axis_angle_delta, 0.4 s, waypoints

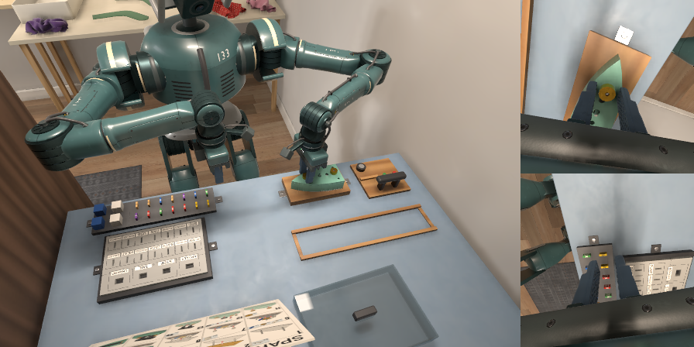R 360 -42 152, -1 -1 -100, 100 0 -1, 23. L 382 214 74, 0 0 -100, -100 -2 0, 29. Base. Camera 893 -123 743, -63 24 -74, 35 94 0

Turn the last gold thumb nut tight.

right position: 0.0 0.0 0.0
left position: 0.0 0.0 0.0; rotation: -0.01 0.01 1.00 47.0
base: 0.0 0.0 0.0
